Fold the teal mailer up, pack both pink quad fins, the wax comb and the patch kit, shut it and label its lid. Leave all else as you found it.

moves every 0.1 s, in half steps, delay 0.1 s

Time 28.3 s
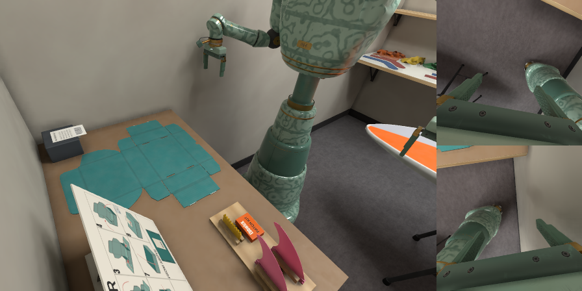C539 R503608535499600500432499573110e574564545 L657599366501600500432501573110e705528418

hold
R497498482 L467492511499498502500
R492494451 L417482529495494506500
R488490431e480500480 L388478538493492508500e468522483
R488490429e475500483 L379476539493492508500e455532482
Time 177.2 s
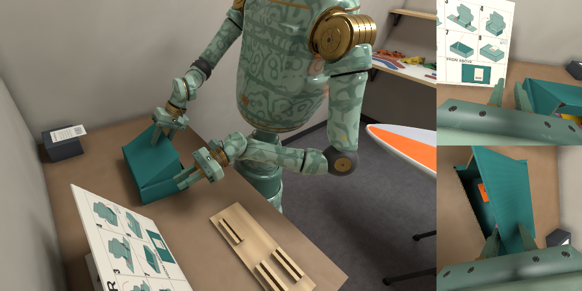C539 R460629407462590477424455453038e489591490 L480629360420537453452506587022e592599366

L482498493501506480500
L482498493501504480500
L484498491500504479500
L482498493500506476500
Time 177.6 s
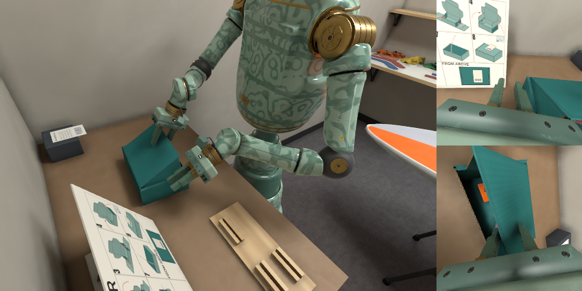C539 R460629407462590477424455453038e489591490 L477628358424547456456512589022e588597363

L482498493501508474500e463486476
L484498494502508473500e460484476
L485498495504508471500
L485498495504510471500
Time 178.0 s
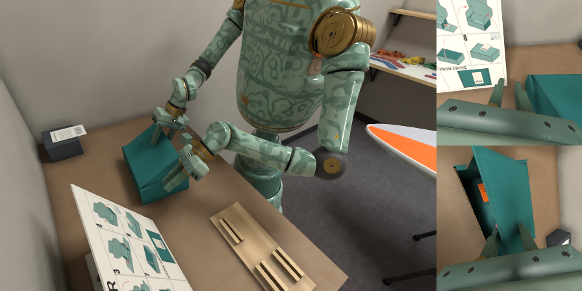C539 R460629407462590477424455453038e489591490 L473628357433562461464519591022e580595358

L484500497503512469500
L486498498503512469500
L487498500505512467500
L489498501506512468500
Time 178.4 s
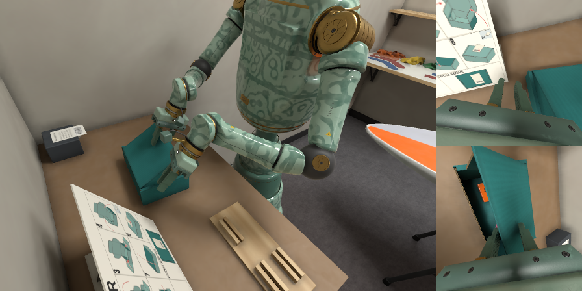C539 R460629407462590477424455453038e489591490 L470628356446578468477523595022e570592356

L490498502505512473500
L494500500504510480500
L494500500504508483500
L494500500503506484500
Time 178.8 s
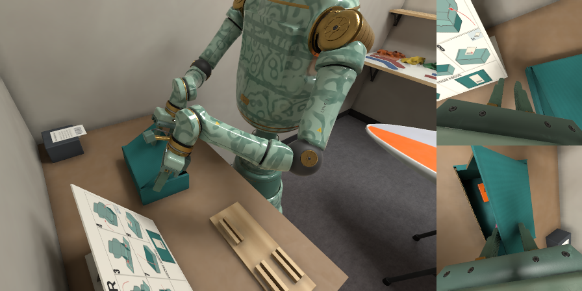C539 R460629407462590477424455453038e489591490 L468628356459588475490522597022e561589355

hold
L499500502501502496500
hold
hold
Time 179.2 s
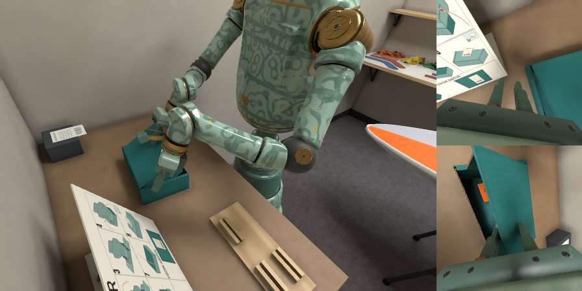C539 R460629407462590477424455453038e489591490 L468628356464591478494521597022e557588355

hold
R503516505492500512503
R511526509486498525500
R515526513487498521500
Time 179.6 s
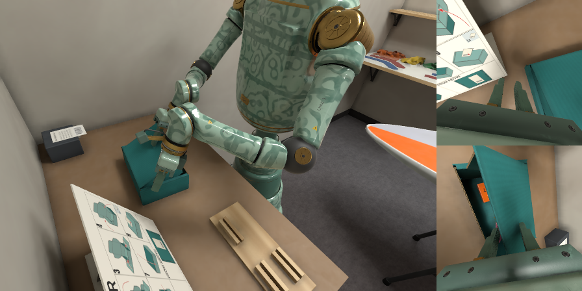C539 R461632408454584472428446456043e490593495 L468628356465591478494521598022e557588355

R519522514494498510497
R521520513503500497500
R519516511510500485500
R516514509517500475500
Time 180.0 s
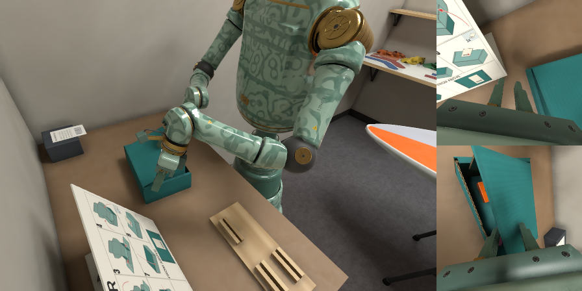C539 R464636410453583471429444456042e492595498 L468628356464591478494521598022e557588355

R513512509520500467500
R512510508520500467500
R510508506519500469500
R509510505519500469500
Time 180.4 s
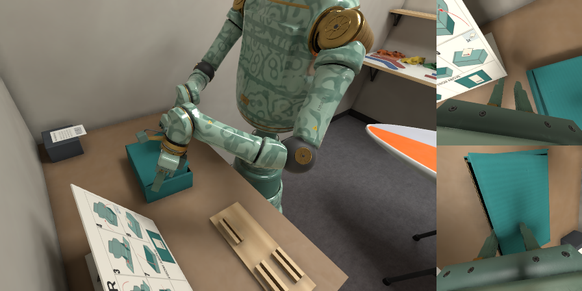C539 R467637412472594483420467450044e493594493 L468628356464591478494521597022e557588355

R507512504519500469496
R503512503520500467500
R502512501520500467500
R503512503519500472500
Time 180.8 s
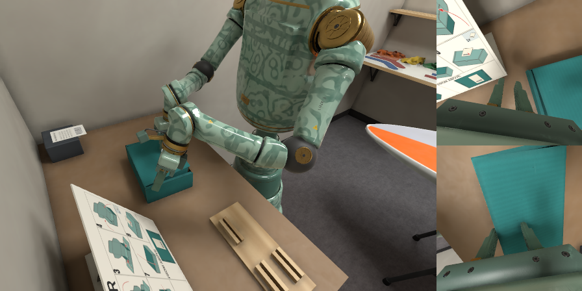C539 R468638412492600495415490448049e492590485 L468628356464591478494521597022e557588355

R503510503515500476500
R502508501514500478500
R502504501513500479500
R502502501513500479500
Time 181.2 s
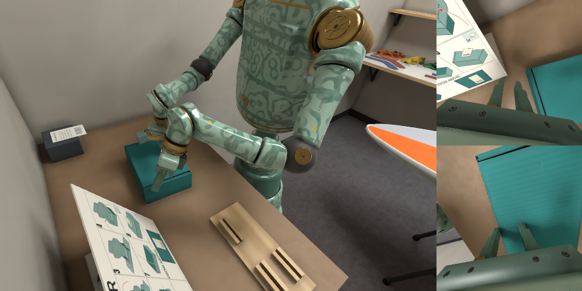C539 R468640412509599505416510447041e491585477 L468628356465591478494521597022e557588355

R502506504514500478500
R502508504
R502510501503500497500
R502510501 L502498501
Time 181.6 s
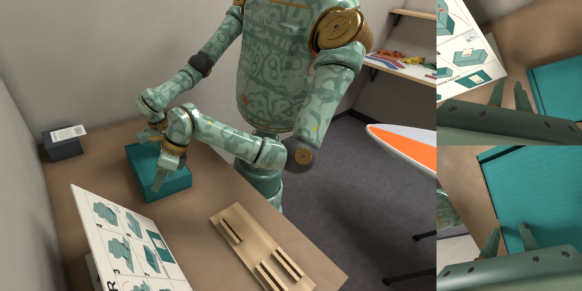C539 R468641412520597512418524449041e489579470 L467628356464591478494521598022e557588355

hold
hold
R497484500501502498500 L500496500
R490460496500504500500 L502492501
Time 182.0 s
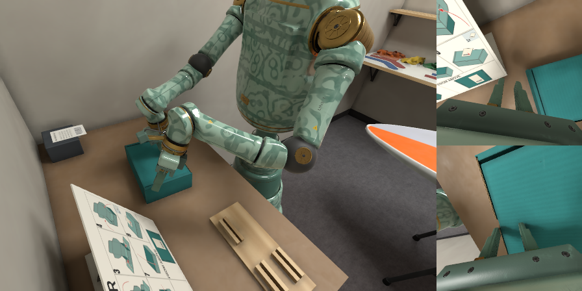C539 R468641412520597513417524449041e489578469 L468628356464591478494521598022e557588355

R477456499496512510500 L502490501
R470468511494526519500 L504490501
R458476522489544531500 L504488501
R450480531482560540500 L502490501
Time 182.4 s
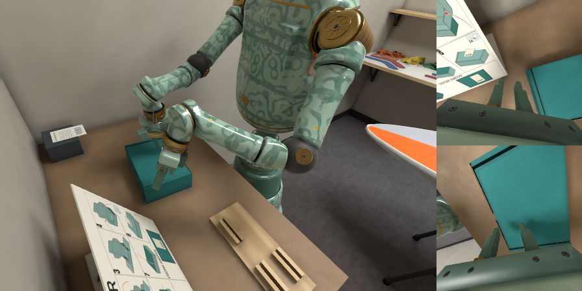C539 R462632413512599507409513461041e487580473 L468626356464591478494521598022e557588355

R445484537472570542500 L502490501
R439486540466576539500 L503490503
R439486540463576534500 L503490503
R442488537461572527500 L503490500
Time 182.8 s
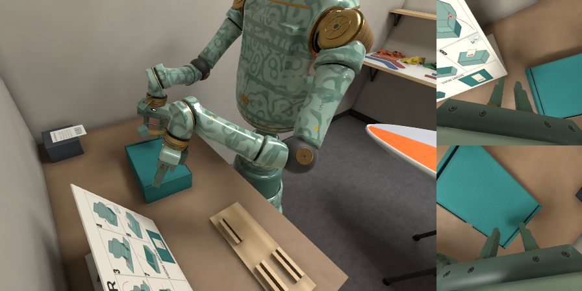C539 R449629421480597487403482516041e488590491 L469624357464591478494521598022e557587355

R443488533460564518500 L503490500
R443488530459560514500 L502490501
R443490530457560510500 L502490501
R441492531455558506500 L503490503
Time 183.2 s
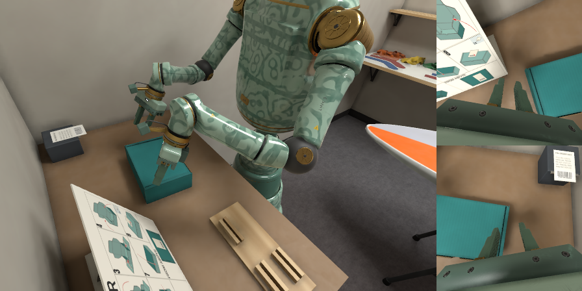C539 R436626428458587474427485566041e492595503 L469621357464591478494521598022e557587354

R441490528455556503500 L504490501
R441490528453554502500 L503490500
R441490528450552499500 L502490501
R441490528449548498500 L503492503
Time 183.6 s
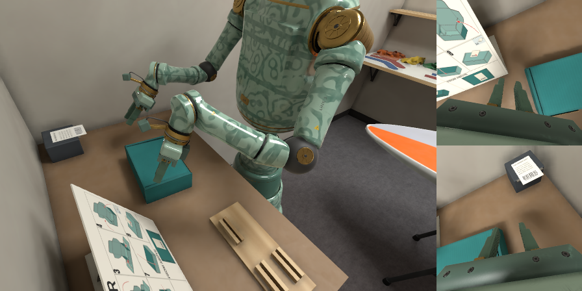C539 R422624435444575465462514591041e496598508 L469619357464591478494521598022e557587354

R442490527449544495500 L503490503500498500500
R444488525447542494500 L502490501
R447486525443540490500 L502490501
R445486527441538486500e499500502 L503490500
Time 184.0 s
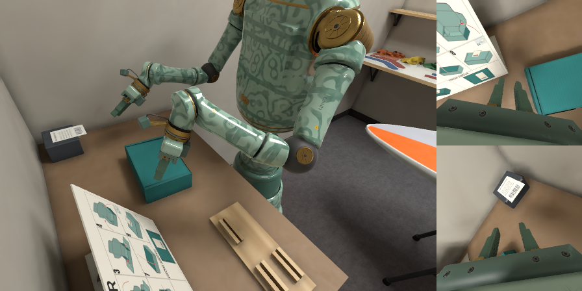C539 R409621440435563458495552586041e499600509 L470617357465591478493521597022e556586354

R444484525438536483500 L503490500
R444484525439532482500 L502490501
R448484524440530480500 L502490501
R453484520448526481500 L503492503
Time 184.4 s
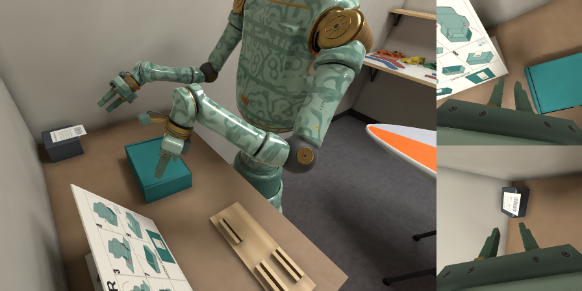C539 R396618446431551449524583551041e498599508 L470615358465591478493521597022e556586354

R470490514466516487500
R486496507484508494500
hold
hold
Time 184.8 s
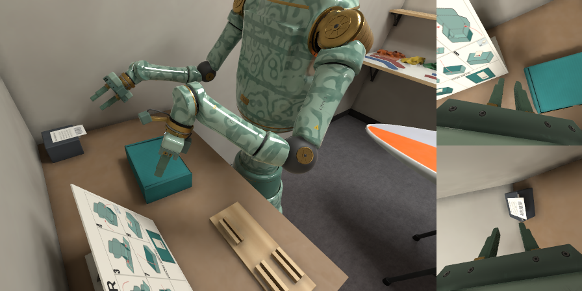C539 R390616449429545446536589527041e495598507 L470615358465591478493521597022e556586354

hold
R503504500 L500504500
R503520500e504520493 L500518500e499512492
R500538500e503540487 L502536501e498530487
R500548500e503550487 L500546500e498542490
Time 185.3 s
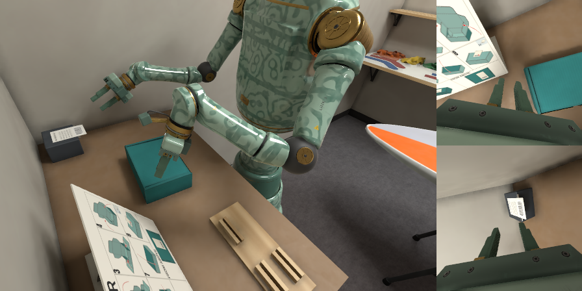C539 R390618449429545446536589528041e496599506 L470617358465591477493521597022e556587353

R498544499500500500500e503548487 L500546500e498542493
R500540500e502546489 L502540501e498540493
R503526500e502544489 L502526501e495536490
Re504528490 L500510500e495518490
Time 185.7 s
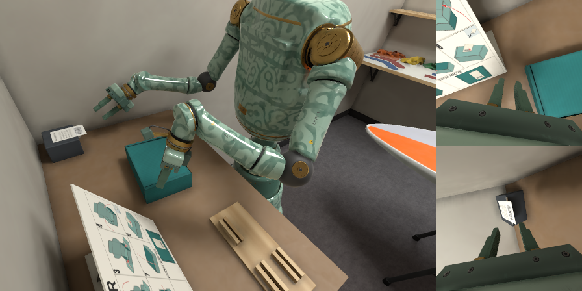C539 R390629449429546446536589528041e496610503 L470627358465591478493521597022e556596351

R500498500
hold
hold
hold
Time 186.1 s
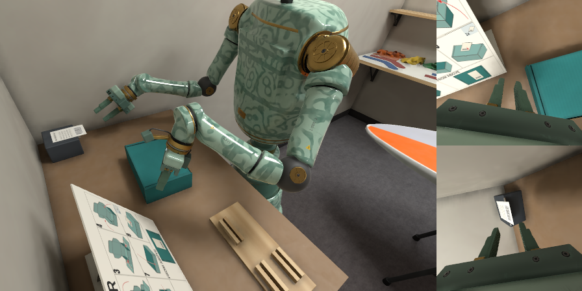C539 R390630449429546446536589528041e497613502 L470628358465591477493521597022e555599350

R488514492499500502500
R478528483
R473532479497498503500
R473530479
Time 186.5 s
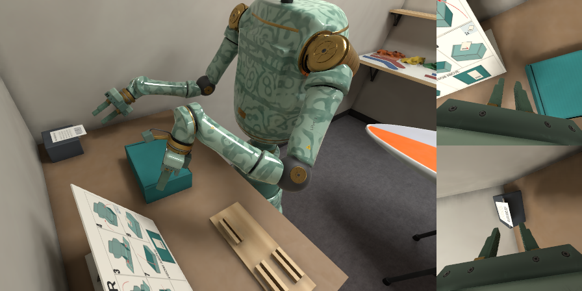C539 R388633447429545446536589527041e494612501 L470628358465591478493521597022e555599350

R476530482499500502500
R479526485499500502500
R488516490499500502500
R494506495
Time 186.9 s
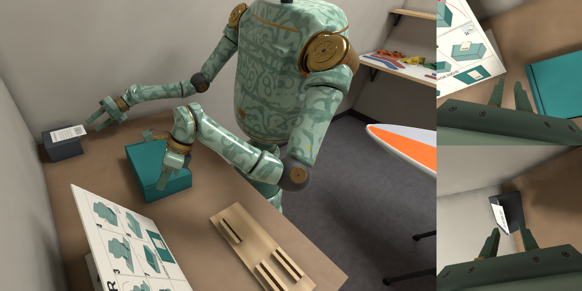C539 R382640442429543445534590526041e488608499 L470628358465591478493521597022e555599350

hold
R500500500
hold
hold
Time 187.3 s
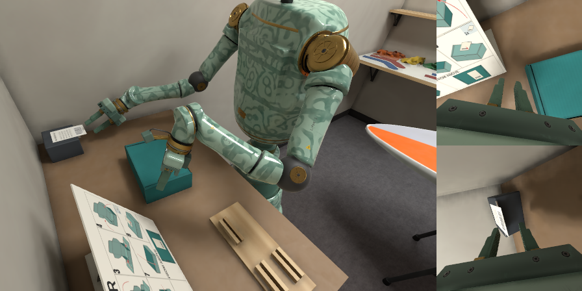C539 R381641442428542444534591526041e486607499 L470628358465591478493521597022e555599350

R488492495500502500500
R474488491500504500500
R471492485
R475496483
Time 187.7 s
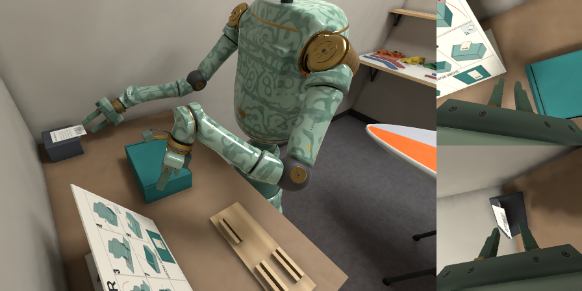C539 R378640440428542445534591525041e484605497 L470628358465591478493521597022e555599350

R487498491
hold
hold
R500494500500500500460
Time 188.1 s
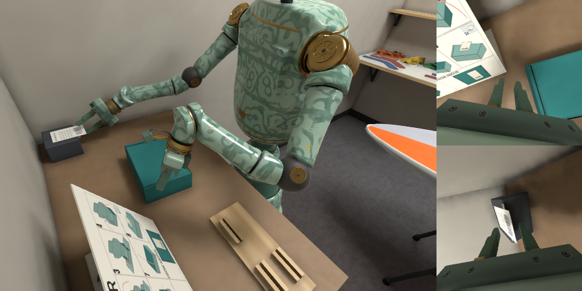C539 R375639438427542446534591525041e480601495 L470628358465591478493521597022e555599350

R498492499
R498490499
R500490500
hold
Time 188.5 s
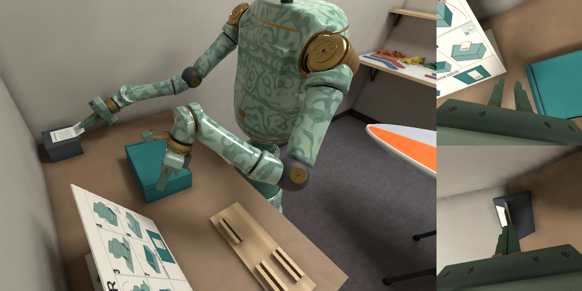C539 R374638438427542446534591525000e480601494 L470628358465591478493521597022e555599350

hold
hold
hold
R500498500
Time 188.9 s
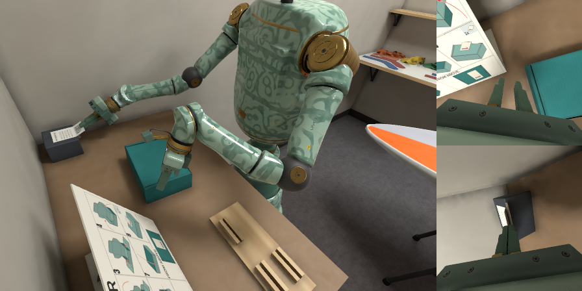C539 R374638438427542446534591525000e480601494 L470628358465591478493521597022e555599350

hold
Re494498513
Re492498522
R509498508
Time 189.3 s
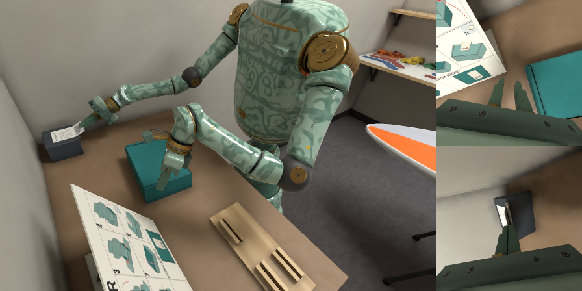C539 R374637438427542446534591525000e479601495 L470628358465591478493521597022e555599350

R519492514
R527486518
R530484521
R537480527
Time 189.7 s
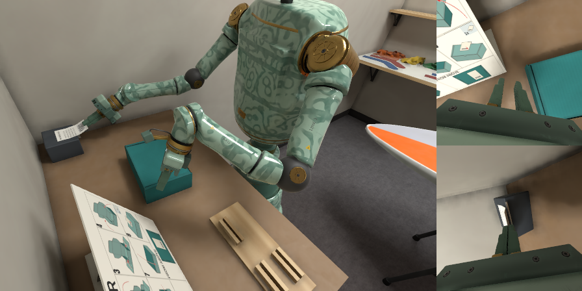C539 R378636440427542446534591525000e483605499 L470628358465591478493521597022e555599350

R540470530
R540464530
R542458531501500498500
R542452531507500492500
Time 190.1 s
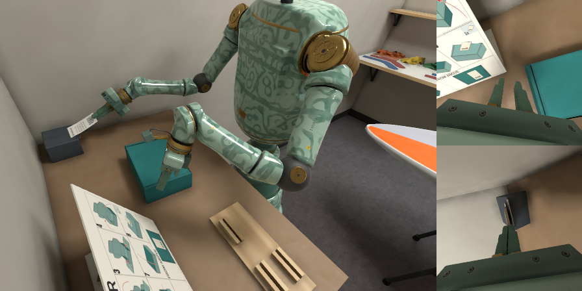C539 R386630447428542446534591525000e492611505 L470628358465591478493521597022e555599350

R545448531509500487500
R549456516509500487500e516506506
R553468493506502490500e521508491
R564476463505502491500e530512468
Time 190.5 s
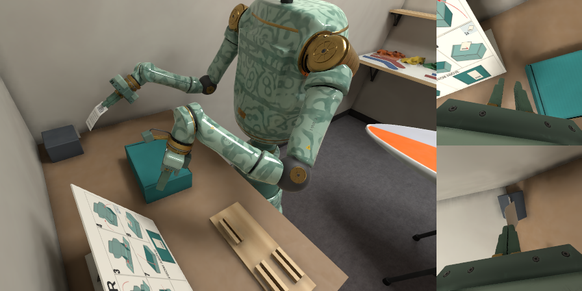C539 R397620453431551449541586530000e497614508 L470628358465591478493521597022e555599350

R575480441505502491500e539512449
R568484440505502494500e536508449 L496498505501504496500
R554490449504502495500 L490498512502508491500
R544494456 L484498518502510489500
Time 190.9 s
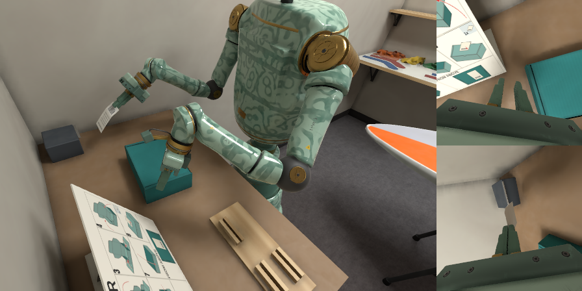C539 R411615443433557452546582533000e505616499 L470628358466591478494521598022e554598350

R542496457503500497500 L484498518502510489500
R556496451505500494500 L480496523503514484500
R567494444504502493500e525500474 L474496530504520480500
R568496445504502493500e511502496 L470496535506522478500
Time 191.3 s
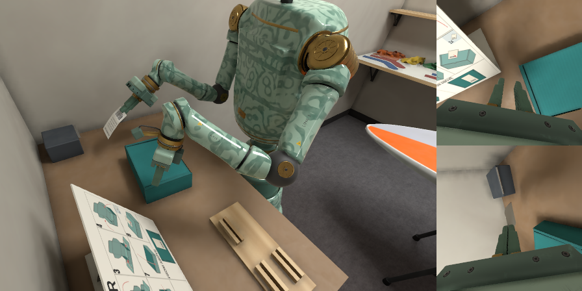C539 R422615433434560454549580534000e512617490 L466628362474595483505519598022e546596353

R567500450505502494500e504500498 L470498535507522480500
R566500451505502494500e502500494 L470496535507522480500
R566500451504502493500e499498492 L471496533508522478500
R563502451504502493500e496496489 L470496532510522479500
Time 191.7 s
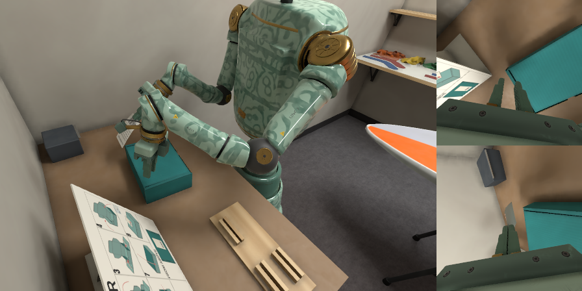C539 R437614422436565458554576536000e514617489 L459628370487599492524511596022e533591358

R560502454505502494500e495494488 L471496533510522482500
R557504459504502495500e492494488 L482498524506514490500
R552504461502502494500e489494488
R536504473e494494489 L500498500500500500500
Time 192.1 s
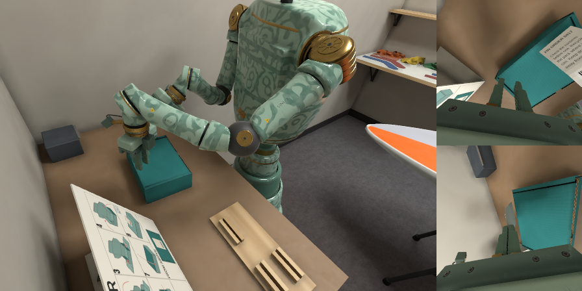C539 R451615412439569461558573537000e513616486 L453627376500600500539500592022e523585366

R519502487e501498493
R508500497501498498500e501500496
hold
hold
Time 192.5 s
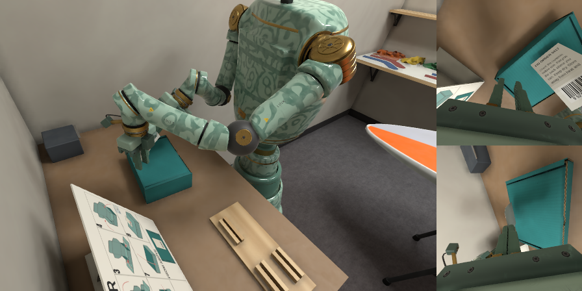C539 R456616408440571462560571538000e513615485 L453627376500600500539500592022e523585366

R500500500
hold
R500514503500502500500
R500530506 L500500503
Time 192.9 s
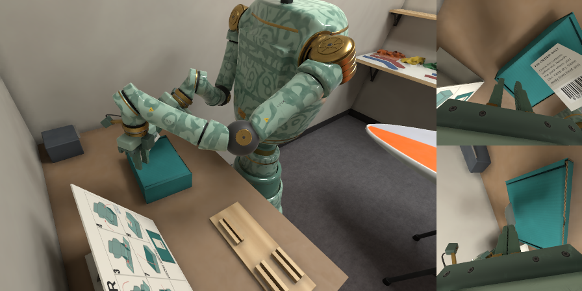C539 R456616408440571462560571538000e513615485 L453627376500600500539500592022e523585366

R505536507499502502500 L493500520500504500500
R510532506497500503500 L482500542500508500500
R519532511496500505500e528512529 L477502554500510500500
R524532515495500509500e543516532 L480506554500510500500
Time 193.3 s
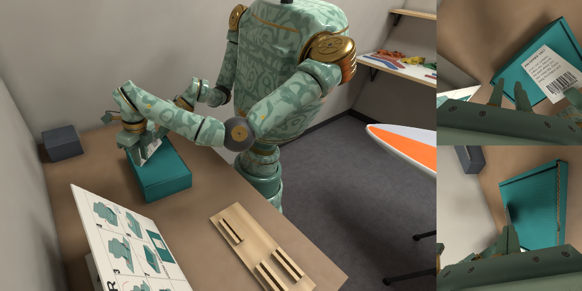C539 R458624409439569462559572536000e514617490 L450628382500600500542499591022e520584369

R524534515495500509500e541514535 L485506548499508502500
R521536513495500509500e530512536 L489508543
R515532507495500509500e525508529 L490514539500502500500
R510530506496500507500e526506519 L493520536
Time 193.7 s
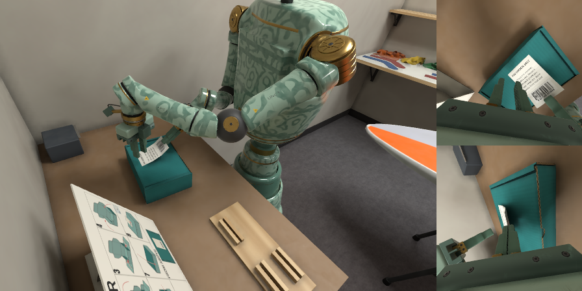C539 R462631412434564459554577533000e522620497 L447630392500600500546500589022e516583376

R507518504e519502511 L497526531
R503506503e507500504 L502530525
Re502500501 L501522517
L501510508
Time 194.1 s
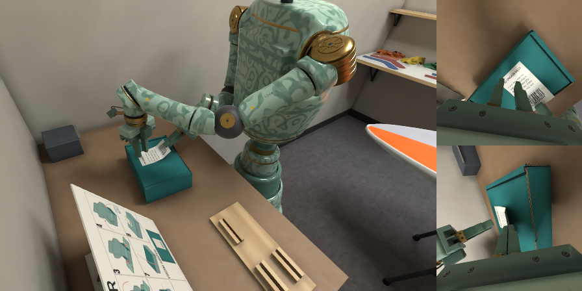C539 R463635413433561459552579532000e525621500 L446636399501600500547500588022e515584382

hold
L500500503
hold
hold
L503512503
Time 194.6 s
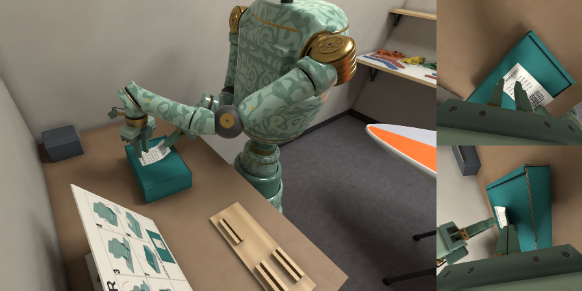C539 R463635413433562459552579532000e526621500 L446637400500600500547500588022e515584382

L506526505
R500500500 L506526505
L503520503
L500514503
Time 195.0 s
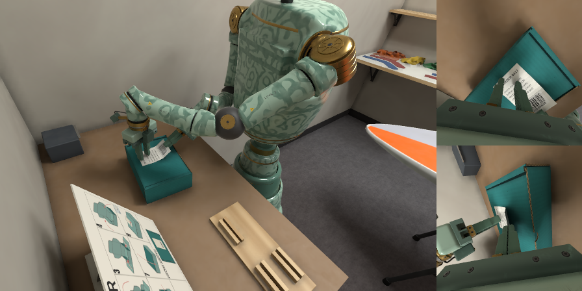C539 R463635413433562459552579532000e526621500 L446641400501600500547500588022e516586383

L500510500
L500508500
hold
hold
